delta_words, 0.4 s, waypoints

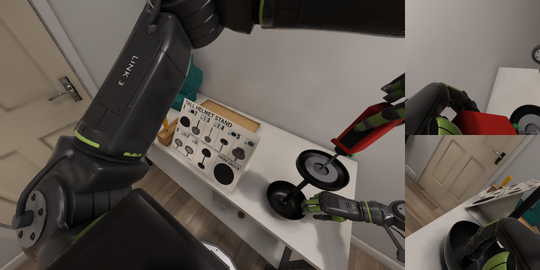R 398 587 158, -26 96 11, -87 -28 41, 29, tips 15 25 124, 24 69 126, 7 69 125, -10 40 66, -21 39 59. L 331 186 209, -7 94 32, -96 3 -29, 36, tips 15 -19 125, 24 -70 126, 5 -70 125, -10 -43 56, -22 -42 50. Base. Head 37 46. Camera 673, 0 73 69, 100 0 0

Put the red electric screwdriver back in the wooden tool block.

R right 6 up 30 near 50 tipnear 3 ccw 3 tipright 6 open 1t500500500i500500500m500500500r500500500l500500500 L up 14 tipaway 0 close 15t503465489i498516495m500514495r500500500l500500500 B500500500
